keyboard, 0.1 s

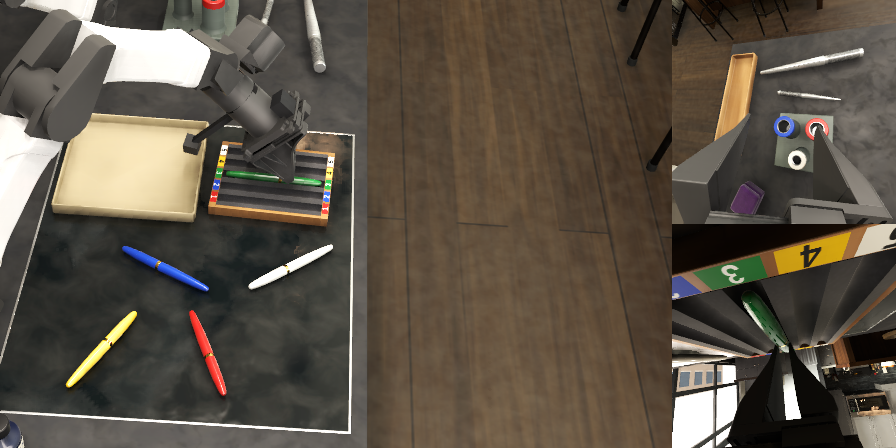R 15 1117 1184, 70 71 -6, 8 0 100, 12. L -128 979 1574, 64 72 27, -7 40 -91, 75. Camera 1147, 6 72 70, 100 -8 0

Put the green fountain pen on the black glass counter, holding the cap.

R> a1 r2 s1 j1 x2
